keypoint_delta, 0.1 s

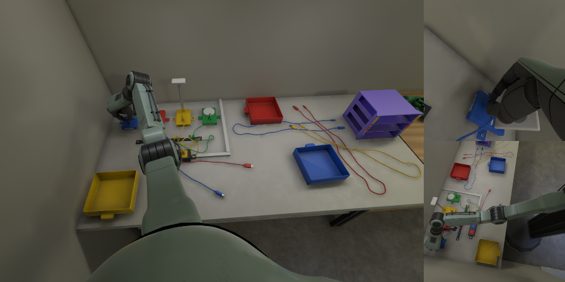R -398 657 658, -3 97 23, -100 -4 3, 0, tips 19 45 148, 22 69 149, 8 52 83, -13 49 73. Base. Head -17 51. Camera 720, 0 78 62, 100 0 0

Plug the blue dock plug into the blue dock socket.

R501494499514501501486500500t500487501i498510501m499500503r500500506 B500500500 E501500
